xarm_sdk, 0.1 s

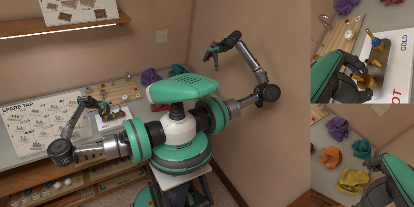R 331 -372 388, 0 0 -100, 100 0 0, 96, tips 15 -12 123, 21 106 124, 4 106 125, -13 107 122, -28 104 102. L 476 293 81, -1 0 -100, -66 75 1, 32, tips 16 -24 124, 25 -71 126, 5 -71 126, -10 -43 56, -22 -42 51. Base. Camera -438 319 920, 69 -29 -66, -39 -92 0
right.set_servo_cartesian([331.0, -371.9, 387.5, -180.0, 0.1, 90.0])
right.set_gripper_position(850)
right.move_thumb(15.0, -12.1, 123.1)
right.move_index(21.1, 105.7, 124.2)
right.move_middle(4.0, 106.3, 125.3)
right.move_ring(-12.5, 106.7, 121.6)
right.move_little(-28.2, 104.4, 102.2)
left.set_servo_cartesian([476.4, 292.7, 81.3, 179.7, -0.3, -138.4])
left.set_gripper_position(285)
left.move_thumb(16.2, -23.5, 124.3)
left.move_index(24.6, -70.9, 126.3)
left.move_middle(5.4, -70.5, 126.0)
left.move_ring(-10.4, -42.5, 56.0)
left.move_little(-21.9, -42.0, 51.2)
base.move(0.0, 0.0, 0.0)

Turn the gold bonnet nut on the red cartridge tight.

right.set_servo_cartesian([330.9, -371.4, 387.7, -180.0, 0.1, 90.0])
right.move_thumb(14.9, -12.0, 123.1)
left.set_servo_cartesian([476.9, 292.7, 81.0, 179.6, -0.2, -116.1])
left.set_gripper_position(324)
left.move_thumb(16.7, -19.6, 123.8)
left.move_index(24.6, -75.4, 125.2)
left.move_middle(5.4, -74.5, 124.9)
left.move_ring(-10.5, -42.1, 56.8)
left.move_little(-21.4, -41.6, 51.5)
base.move(-0.1, 0.0, 0.0)
